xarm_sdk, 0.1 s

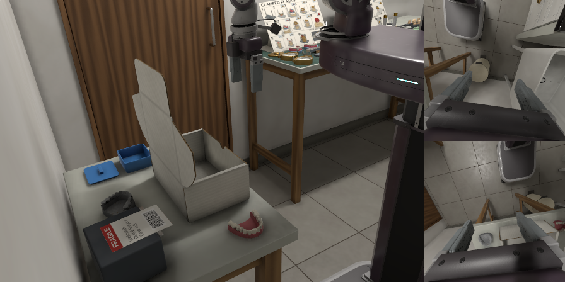R 272 -306 1046, 0 0 -100, 0 100 0, 94. L 272 391 1022, 0 0 -100, 0 100 0, 94. Base. Camera 744 483 1346, -36 -81 -46, -89 45 -8
right.set_servo_cartesian([272.3, -305.7, 1046.4, -179.9, 0.1, 180.0])
right.set_gripper_position(850)
left.set_servo_cartesian([272.5, 390.7, 1022.2, -179.8, -0.1, 180.0])
left.set_gripper_position(850)
base.move(0.0, 0.0, 0.0)

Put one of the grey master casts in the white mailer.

right.set_servo_cartesian([274.6, -308.0, 1045.1, -180.0, -0.1, 180.0])
left.set_servo_cartesian([274.7, 388.5, 1022.3, -179.9, -0.3, 180.0])
base.move(28.5, -40.6, 0.2)
